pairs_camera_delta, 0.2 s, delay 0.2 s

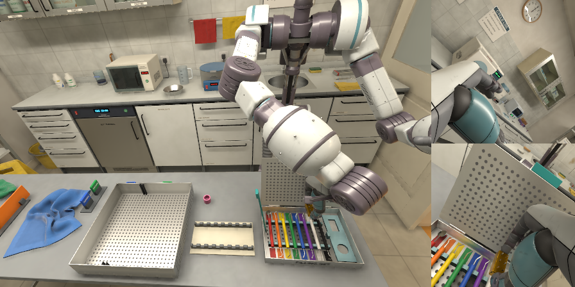R 319 210 688, 7 79 60, 7 -61 79, 23, tips 22 29 153, 22 88 155, 9 56 79. L 452 30 388, -100 7 4, 0 -50 87, 119, tips 21 14 152, 30 -130 154, 6 -130 154. Base. Camera 703, -8 -80 -60

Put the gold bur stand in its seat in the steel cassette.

R: position x=+82 y=+33 z=-1 rotation rx=-0.3 ry=+1.1 rz=+0.4 grip=-15 thumb thumb_x=+1 thumb_y=+13 thumb_z=-2 index index_x=+2 index_y=-13 index_z=-2 middle middle_x=+0 middle_y=+0 middle_z=+0 | L: position x=+0 y=+0 z=+0 thumb thumb_x=+0 thumb_y=+0 thumb_z=+0 | base forward=+0 left=+0 turn_left=+0.0
